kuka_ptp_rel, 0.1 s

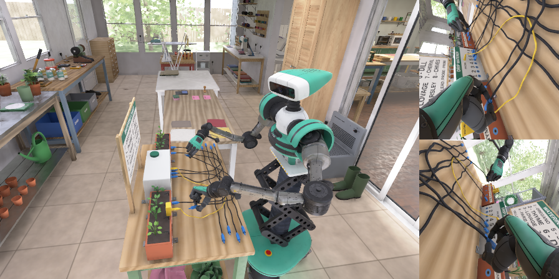R joints 23 14 -3 103 56 -69 -77, 576 -130 81, 59 13 -80, 17 94 29, 2, tips 18 34 106, 18 57 109, 6 45 63, -10 43 56, -22 42 51. L joints 63 68 -64 101 86 -40 -67, 578 277 81, 56 18 -81, -19 98 9, 3, tips 18 -33 107, 18 -57 108, 6 -45 63, -10 -43 56, -22 -42 51. Torso joints 237. Base. Camera 640 1030 864, -14 -86 -49, -99 14 3

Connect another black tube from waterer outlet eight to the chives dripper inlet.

R: PTP_REL {A1 2.78, A2 0.50, A3 -1.67, A4 -4.88, A5 3.96, A6 0.96, A7 -3.43}
R: GRIP(0.0)
L: PTP_REL {A1 0.12, A2 -2.67, A3 0.66, A4 -4.19, A5 3.26, A6 -1.23, A7 -5.59}
L: GRIP(0.0)
